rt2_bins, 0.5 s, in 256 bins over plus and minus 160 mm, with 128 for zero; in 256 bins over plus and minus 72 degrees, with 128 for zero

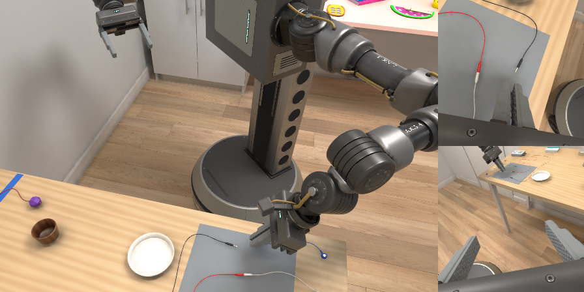R 451 -35 223, 0 88 -48, 100 1 2, 95. L 432 555 48, 43 -30 -85, -57 -82 0, 4. Camera 690 799 682, -38 -59 -71, -85 53 2

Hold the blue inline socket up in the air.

0 116 204 104 132 124 127 77 122 110 201 115 134 167 255
